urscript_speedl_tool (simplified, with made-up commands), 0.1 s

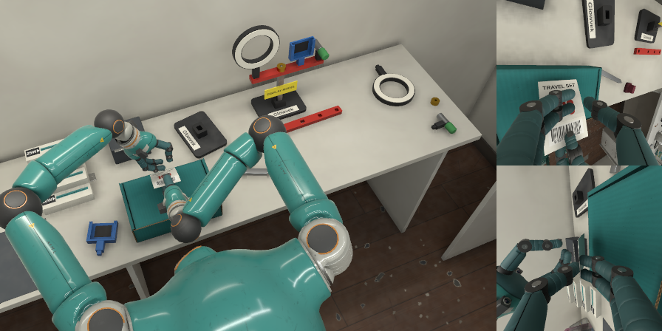R -221 1146 767, -32 44 84, 15 90 -42, 0, tips 0 -6 145, 12 7 146, -12 7 146. L -236 1137 836, 43 88 17, 83 -47 31, 12, tips 0 15 146, 12 -14 147, -12 -14 147. Base. Camera 1307, 0 81 59, 100 0 0

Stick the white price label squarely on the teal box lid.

right: speedl(in_tool([0.012, 0.084, 0.018, -0.18, -0.05, 0.00]), a=5)
right: rq_move(255)
right: set_thumb([0.000, 0.000, 0.000])
right: set_index([0.000, 0.000, 0.000])
right: set_middle([0.000, 0.000, 0.000])
left: speedl(in_tool([-0.027, -0.026, 0.060, 0.00, 0.00, 0.00]), a=5)
left: rq_move(232)
left: set_thumb([0.000, 0.000, 0.000])
left: set_index([0.000, 0.000, 0.000])
left: set_middle([0.000, 0.000, 0.000])
set_base([0.000, 0.000, 0.00])
